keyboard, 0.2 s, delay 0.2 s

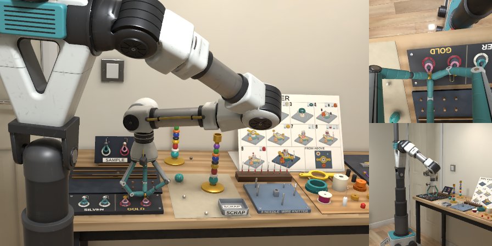R -78 711 1259, 5 100 -2, -89 5 45, 7, tips 0 -12 166, 8 4 166, -8 4 167. Base. Camera 720, 2 33 94, 100 -7 0

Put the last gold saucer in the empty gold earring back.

> f1 s1 x2
